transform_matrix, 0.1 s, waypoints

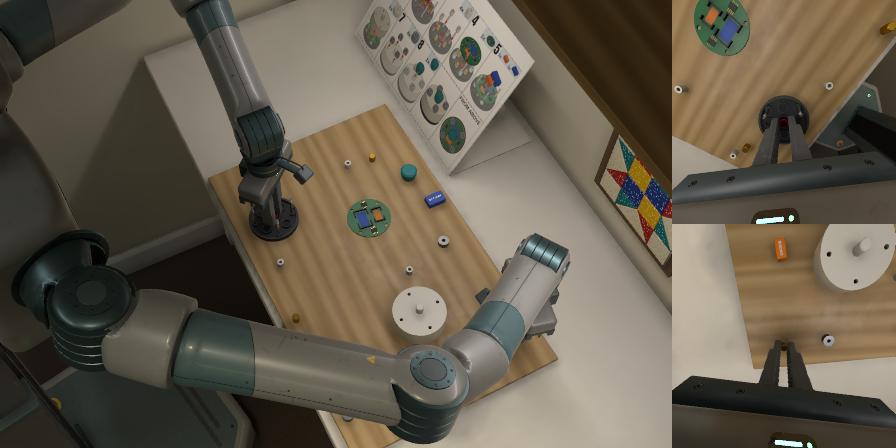R 666 -476 33, 0 1 -100, 42 91 0, 12. L 471 -11 33, 0 0 -100, -87 -50 0, 17. Base. Camera 34 -846 1534, 30 42 -86, 79 -61 -2
right matrix: -0.908 0.419 -0.005 0.666 0.419 0.908 0.006 -0.476 0.007 0.003 -1.000 0.033; gripper: 0.012
left matrix: 0.501 -0.866 0.001 0.471 -0.866 -0.501 0.001 -0.011 0.000 -0.001 -1.000 0.033; gripper: 0.017
base: 0.000 0.000 0.000

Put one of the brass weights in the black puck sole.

right matrix: -0.908 0.418 -0.005 0.666 0.418 0.908 0.006 -0.476 0.007 0.004 -1.000 0.033; gripper: 0.010
left matrix: 0.508 -0.861 0.000 0.471 -0.861 -0.508 -0.004 -0.012 0.003 0.002 -1.000 0.034; gripper: 0.023
